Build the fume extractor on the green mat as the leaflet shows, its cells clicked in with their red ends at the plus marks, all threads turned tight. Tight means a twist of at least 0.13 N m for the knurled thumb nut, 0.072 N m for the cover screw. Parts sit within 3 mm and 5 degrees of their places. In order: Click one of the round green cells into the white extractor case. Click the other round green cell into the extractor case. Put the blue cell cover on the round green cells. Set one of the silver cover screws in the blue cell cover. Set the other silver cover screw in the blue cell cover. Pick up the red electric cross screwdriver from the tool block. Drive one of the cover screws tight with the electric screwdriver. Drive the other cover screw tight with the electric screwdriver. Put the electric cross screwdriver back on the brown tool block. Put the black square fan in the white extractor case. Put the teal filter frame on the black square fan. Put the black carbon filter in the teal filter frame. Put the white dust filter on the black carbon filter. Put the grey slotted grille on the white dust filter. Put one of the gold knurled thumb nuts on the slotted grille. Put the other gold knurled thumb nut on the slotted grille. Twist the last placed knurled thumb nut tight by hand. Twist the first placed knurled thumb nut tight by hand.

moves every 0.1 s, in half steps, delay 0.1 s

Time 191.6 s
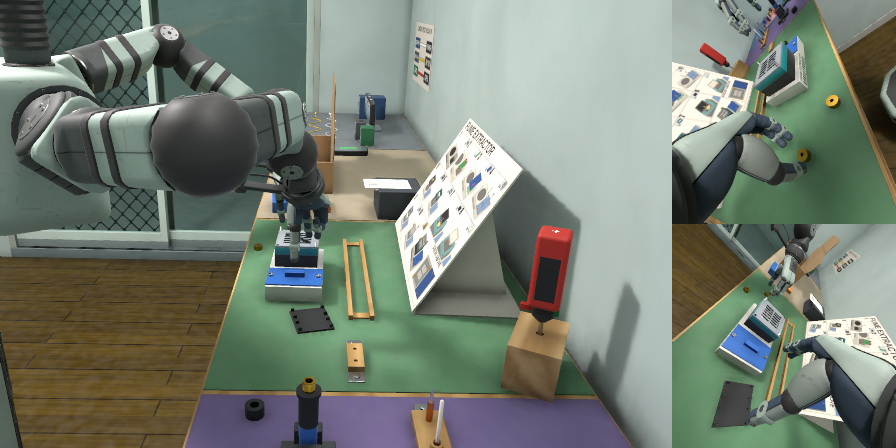C521 R490593458500600500525500597081t513490603i520590604m505590605r492534555e472530369 L476617543500600500444500583033t513483605i520438605m505438605r492466555e408526568

L498532500
L498526500
L498514498
hold
hold
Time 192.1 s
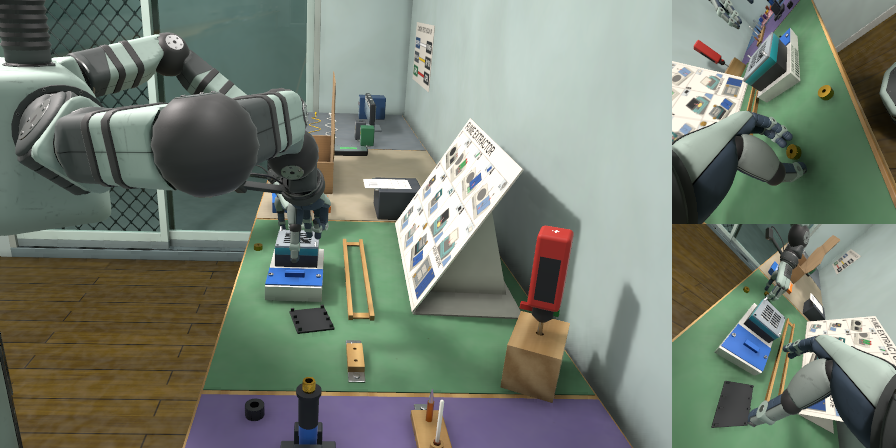C521 R490593458500600500525500597081t513490603i520590604m505590605r492534555e472530369 L476623543500600500445500583033t513483605i520438605m505438605r492466555e409530568

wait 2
Lt500498500i500501500m500502500
Lt500495500i500504500m500505500
Lt500495500
Lt500495500i500504500m500505500
Lt500496500i500504500m500505500
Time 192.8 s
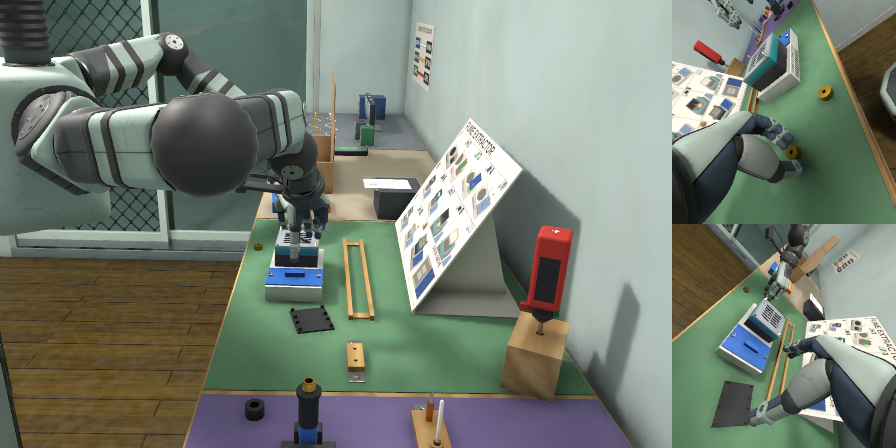C521 R490593458500600500525500597081t513490603i520590604m505590605r492534555e472530369 L476623543500600500445500583023t513478605i520442605m505443605r492466555e409530568

Lt500496500i500504500m500505500
Lt500496500i500504500m500505500
Lt500496500i500505500m500505500
Lt499500500i500505500m500503500
Li500505500m500500499
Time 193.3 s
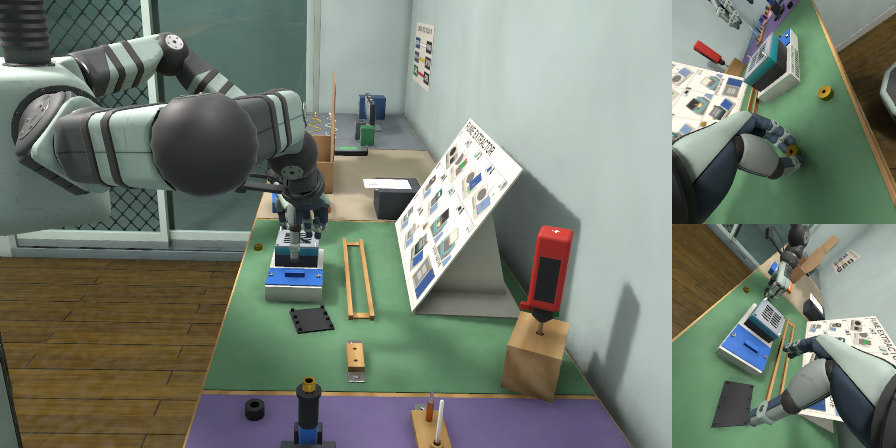C521 R490593458500600500525500597081t513490603i520590604m505590605r492534555e472530369 L476623543500600500445500583014t513475605i520448605m505449606r492466555e409530568

Lt500495499i500501500m500502499
Lt501488497i500501499m500505498r500500499
Lt502487496i499502498m500506498r500500497
Li499504499
L498494498t501490497i499505498m500507497
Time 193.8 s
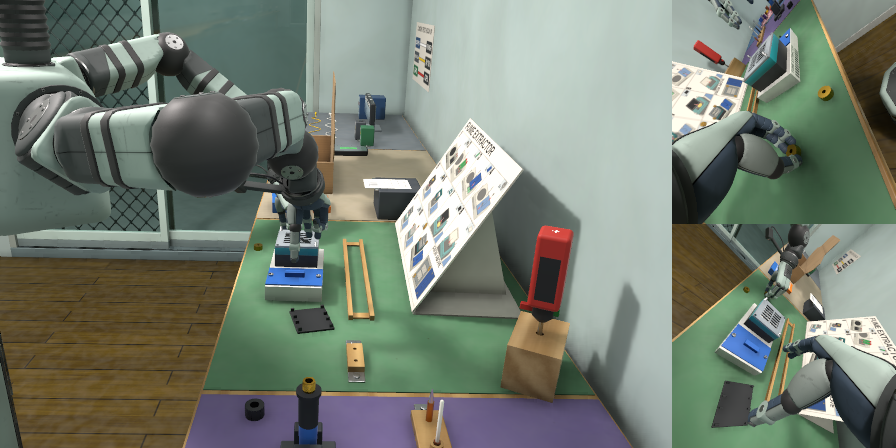C521 R490593458500600500525500597081t513490603i520590604m505590605r492534555e472530369 L476623543500600500445500583012t513473604i520448605m505449605r492466553e409530568

L501468492r500500498
L504440481500502500500r500500498
L513426452
L521432423500502500500r500500498
L529444406500502500500
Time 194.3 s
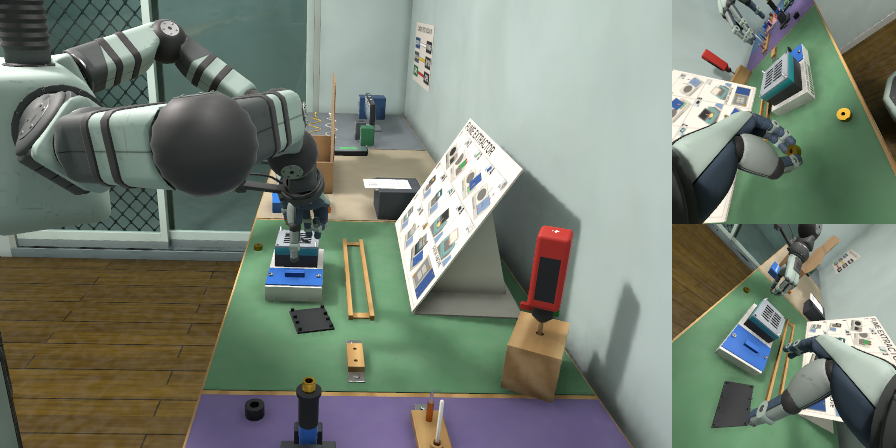C521 R489593459500600500525500597081t513490603i520590604m505590605r492534555e472530369 L479609533500600500446500584012t513473604i520449605m505450605r492466550e410521564

L530456398500504500500
L532468396500504500500i499504499r500499498e541492455
L532474394498504500500
L532482394
L532488394500504500500
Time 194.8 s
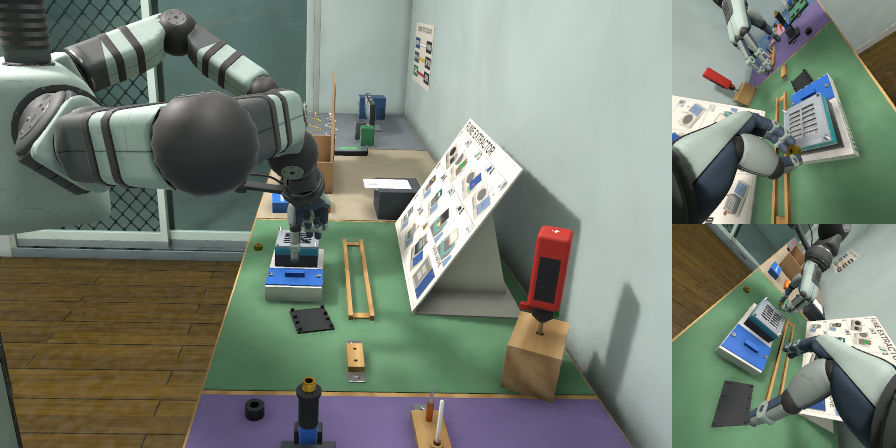C521 R490593458500600500525500597081t513490603i520590604m505590605r492534555e472530369 L489601506499600499448500586012t513473604i520448605m505450605r492465548e420518551

L527494408r500499499
L520498429
L509500461
hold
hold
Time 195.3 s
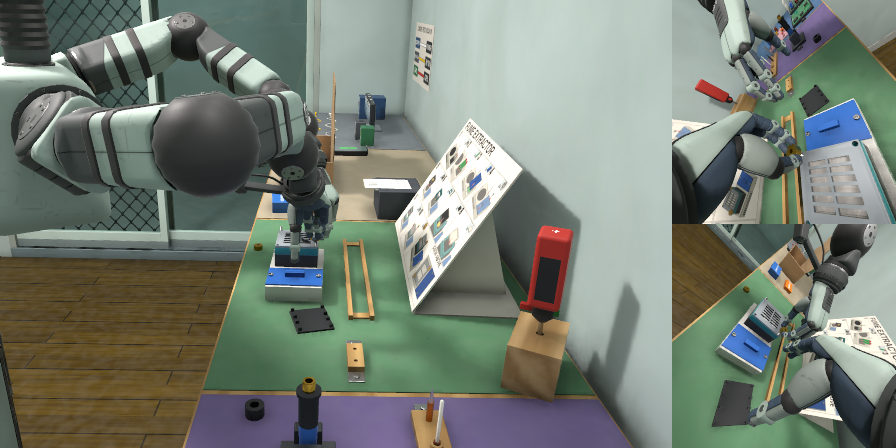C521 R490593458500600500525500597081t513490603i520590604m505590605r492534555e472530369 L494601490499600500449500586012t513473604i520448605m505450605r492464547e427519541

hold
hold
hold
L500502500500500498500
L500506502
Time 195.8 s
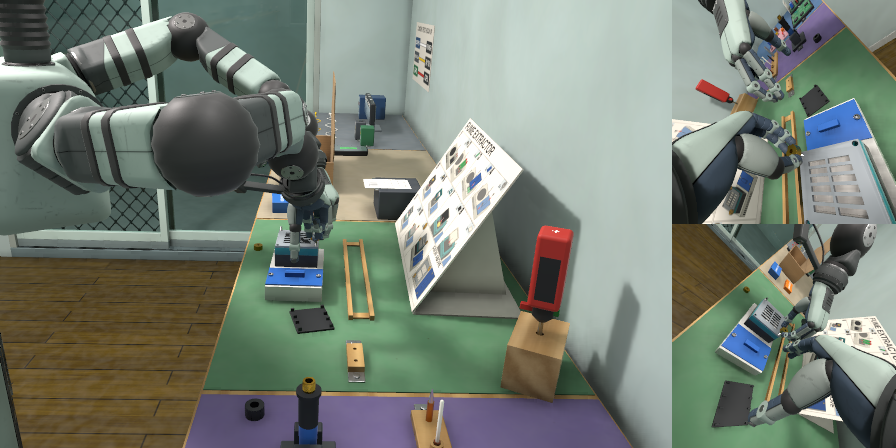C521 R490593458500600500525500597081t513490603i520590604m505590605r492534555e472530369 L494601490500600500449500586012t513473604i520448605m505450605r492464547e427519541

L498510502
L498508502
L496508500
L496506500
L496504500
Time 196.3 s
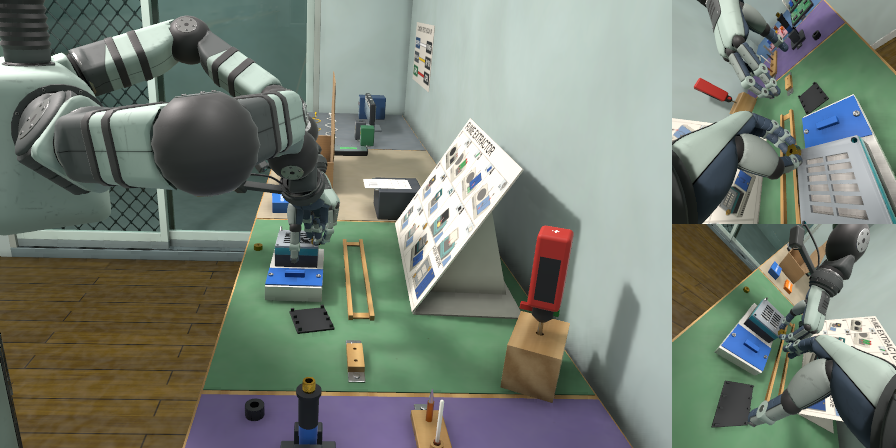C521 R490593458500600500525500597081t513490603i520590604m505590605r492534555e472530369 L494603490500600500449500586012t513473604i520448605m505450605r492464547e427521541

L498500500
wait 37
Lt500495499i500502500m500504499
Lt500499500i500501500m500501500
Lt500501500i500499500m500499500
hold
Lt500501500i500498500m500499500
Lm500498500
Lt500505500i500495500m500494500
Lm500493500r500501504
Lt499503500r500502506
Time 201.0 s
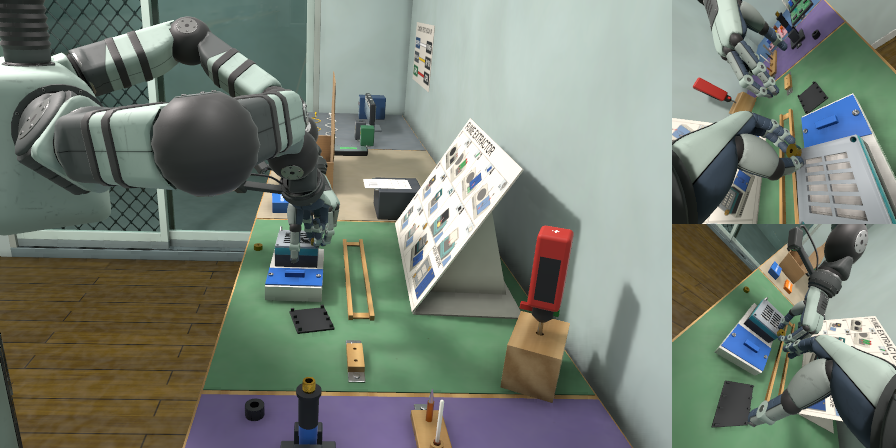C521 R490593458500600500525500597081t513490603i520590604m505590605r492534555e472530369 L494604490500600500449500586021t513478605i520444605m506445605r492464547e428521541

Lr500502507
Li500499500
Lr500500503
L496490500
L496478500
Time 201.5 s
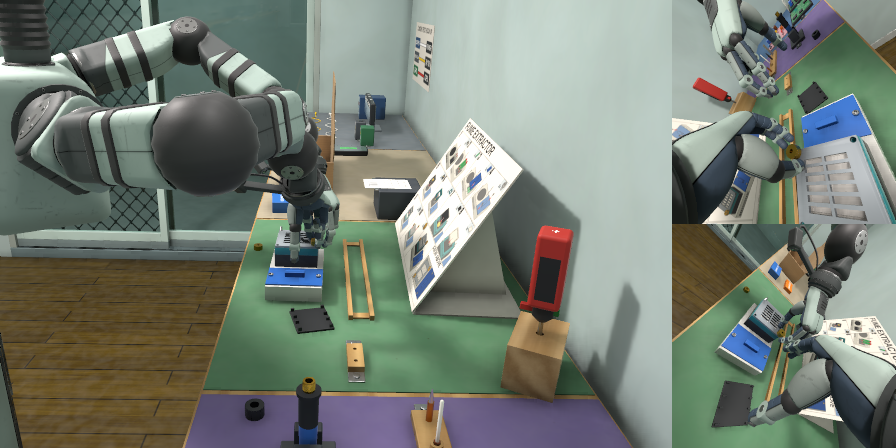C521 R490593458500600500525500597081t513490603i520590604m505590605r492534555e472530369 L494604490500600500449500586026t513480605i520442605m506441605r492466555e427520541

L496474502
hold
hold
L498500500
hold
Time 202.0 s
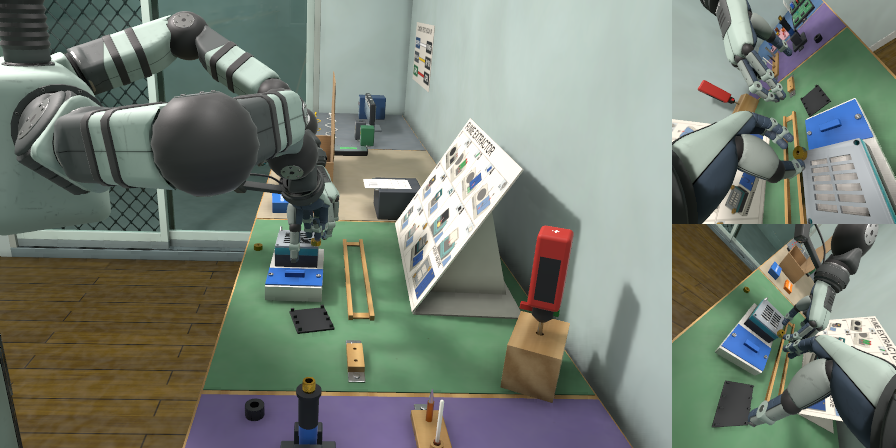C521 R490593458500600500525500597081t513490603i520590604m505590605r492534555e472530369 L494600491500600499449501586026t513480605i520442605m506441605r492466555e427518541

L494496503t500501500i500499500m500499500
L478488519500496500500t500503500i500497500m500497500
L462480541500492500500e467482544
L444480559500488500500
L434486570500486500500
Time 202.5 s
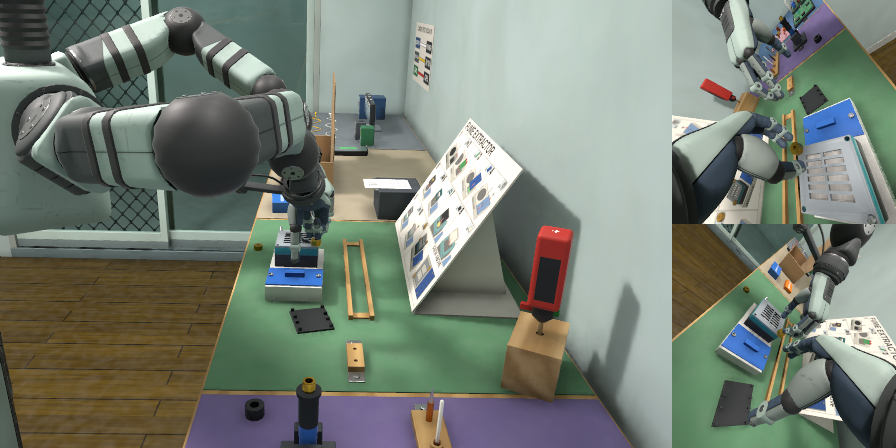C521 R490593458500600500525500597081t513490603i520590604m505590605r492534555e472530369 L489598496500600500446500584031t513482605i520439605m506439605r492466555e420515549

L430500575500484500500
L432514572500484500500
L435530568500486500500
L441542565500486500500
L446556559500486500500
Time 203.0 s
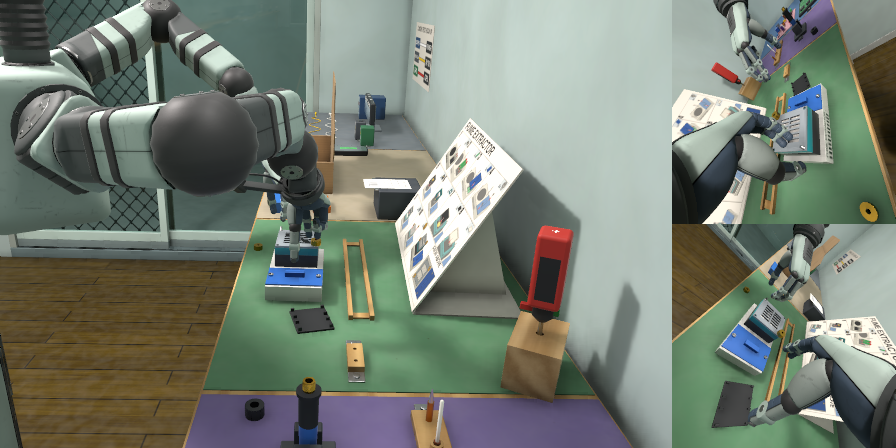C521 R490593458500600500525500597081t513490603i520590604m505590605r492534555e472530369 L472601515501600500435501576032t513483605i520439605m506438605r492466555e405513564

L452564552500488500500e470542540
L462562539500492502500
L473550527500496502500
L486528514500498500500
hold
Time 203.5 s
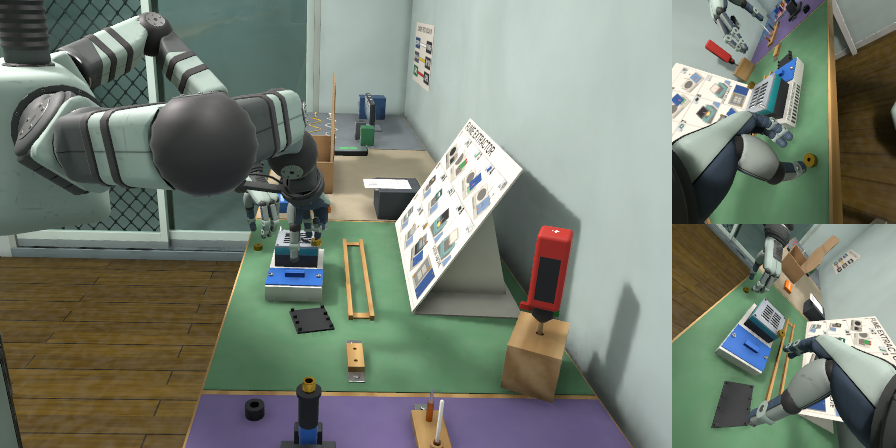C521 R490593459500600500525500597081t513490603i520590604m505590605r492534555e472530369 L462616525500600500429500571032t513483605i520439605m506438605r492466555e400521571

hold
hold
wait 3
L498512500500504500500
L498524500500510500500
L498530500500510500500
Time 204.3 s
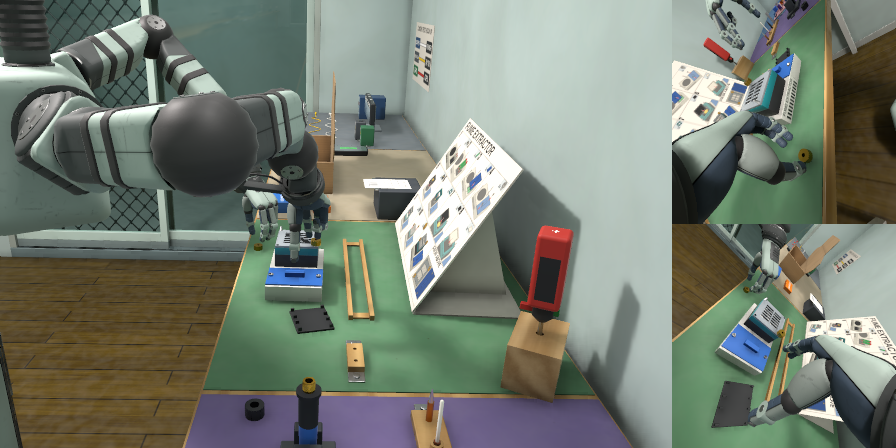C521 R490593458500600500525500597081t513490603i520590604m505590605r492534555e472530369 L462618525500600500430500572032t513483605i520439605m506438605r492466555e401523571

L498528500
L496518500
L498506500
hold
hold
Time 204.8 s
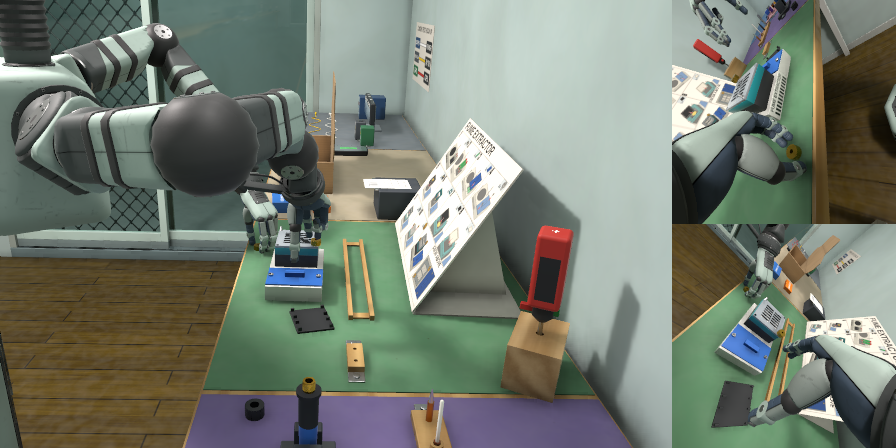C521 R490593458500600500525500597081t513490603i520590604m505590605r492534555e472530369 L462623525500600500433500574032t513483605i520439605m506439605r492466555e403525571

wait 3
Lt499501499
Lt500498499i500501500m500502500
Lt500494500i500504500m500505500
Lt500496500i500505500m500505500
Lt500496500i500505500m500506500
Lt500496500i500505500m500506500
Li500505500m500506500
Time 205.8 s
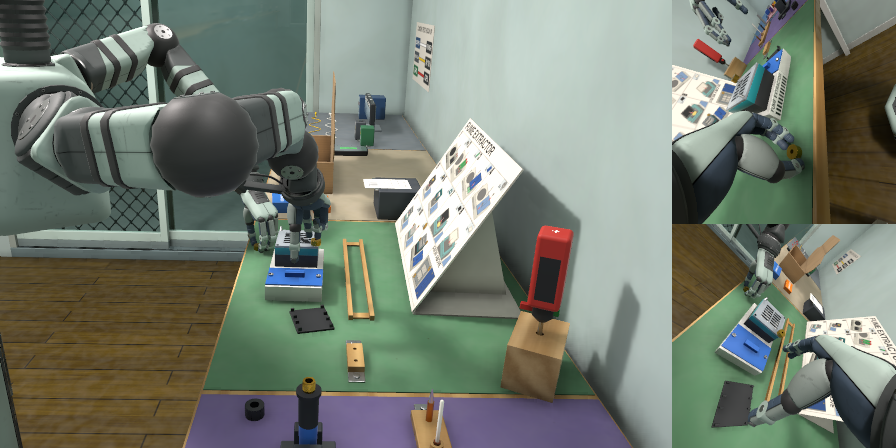C521 R490593458500600500525500597081t513490603i520590604m505590605r492534555e472530369 L462623525500600500433500574021t513478604i520444605m506445605r492466555e403525571

Lt500497500i500505500m500506500
Lt500496500i500505500m500506500
Lt500501500i500505500m500506500
Lt500498499i500501499m500502499
Lt500492498i499502499m499503498r500500499
